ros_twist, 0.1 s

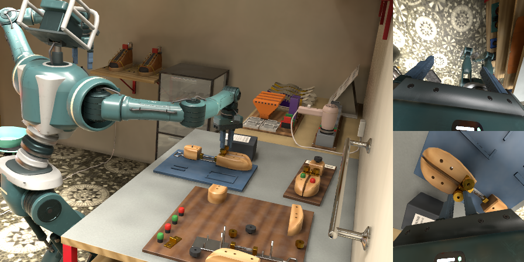R 556 -364 91, 0 0 -100, -96 27 0, 23. L 301 288 317, 0 0 -100, 0 -100 0, 110. Base. Camera -756 -1481 728, 68 66 -32, 72 -69 7

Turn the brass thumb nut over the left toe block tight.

right_twist: {linear: {x: 0.000, y: 0.000, z: 0.000}, angular: {x: -0.04, y: 0.01, z: -2.05}}
right_gripper: {position: 0.019}
left_twist: {linear: {x: 0.000, y: 0.000, z: 0.000}, angular: {x: 0.00, y: 0.00, z: 0.00}}
left_gripper: {position: 0.110}
cmd_vel: {linear: {x: 0.000, y: 0.000}, angular: {z: 0.00}}
